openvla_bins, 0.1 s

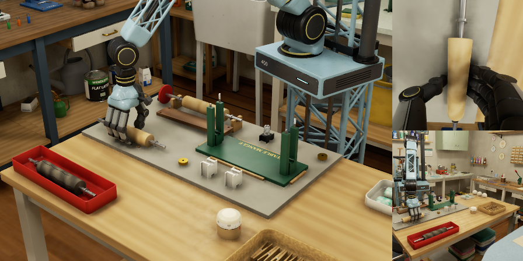R -215 6 1909, 2 88 47, -65 37 -67, 40, tips 0 -33 175, 30 31 178, 0 30 178, -30 30 178. Base. Camera 936, -2 -88 -47

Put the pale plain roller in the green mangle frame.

128 128 128 128 128 128 38 128 140 124 128 122 126 128 122 126 128 122 126 128 128 128
